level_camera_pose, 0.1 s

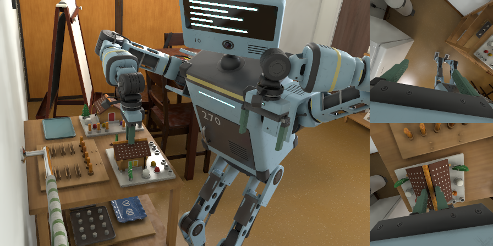R -142 624 1134, -1 100 1, -39 -1 92, 21. L 247 451 881, 0 100 0, -70 0 72, 110. Base. Camera 740, 4 43 90, 100 -8 0
R464656534499600501461499592021 L562613470500600500430500572110 B500500500

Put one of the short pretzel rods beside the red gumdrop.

hold
